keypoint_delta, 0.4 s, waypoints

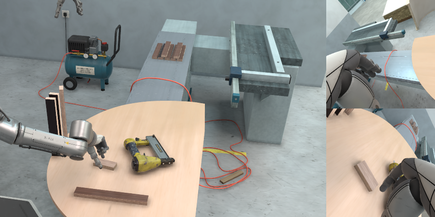R -213 1002 1305, 31 95 -6, 4 4 100, 37, tips 13 14 134, 16 88 135, 7 47 80, -11 43 72. L -435 570 1896, 0 100 0, -80 0 -60, 104, tips 9 10 133, 25 -112 135, 6 -113 135, -11 -113 131. Camera 1986, 2 49 87, 100 -4 0

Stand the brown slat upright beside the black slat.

R507543420564465493573460502t500500500i500500500m500499500r500500500 L500500500500500500500500500
